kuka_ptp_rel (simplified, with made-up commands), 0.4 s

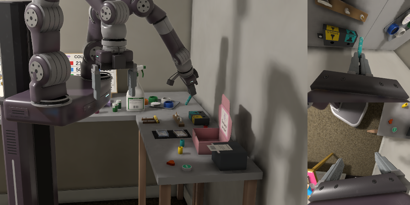R joints 19 -5 7 125 0 54 31, 309 -274 1007, -1 0 -100, 77 64 0, 94. L joints 28 9 59 80 -76 26 74, 414 479 840, 16 56 -82, -57 73 38, 8. Torso joints 624. Base. Camera 692 -1314 1288, -24 93 -27, 97 25 1

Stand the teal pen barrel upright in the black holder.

L: PTP_REL {A1 -0.67, A2 -2.23, A3 7.87, A4 -9.20, A5 -2.61, A6 0.84, A7 17.32}
L: GRIP(0.0)
